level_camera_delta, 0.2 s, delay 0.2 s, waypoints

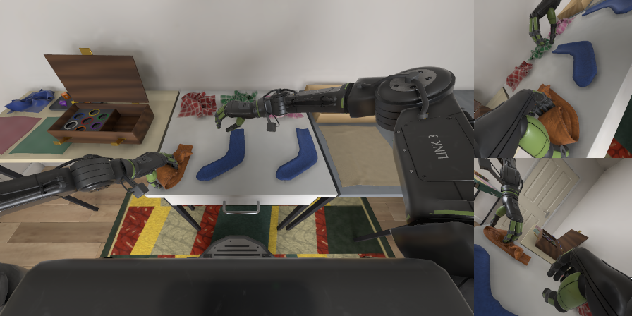R -50 430 444, -53 85 5, -84 -53 8, 21, tips 15 29 124, 21 65 125, 4 65 125, -12 65 122, -27 67 109. L -248 495 269, 4 100 7, -46 8 -89, 70, tips 15 -4 124, 21 -89 125, 4 -89 126, -13 -90 122, -27 -91 109. Base. Head 0 55. Camera 1294, 0 82 57, 100 0 0

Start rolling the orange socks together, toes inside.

R501500501500501500501t500500500i500500500m500500500r500500500l500500500 L502498504495500503466t500482500i500521500m500521500r500520500l500519500 B500500500 E499500
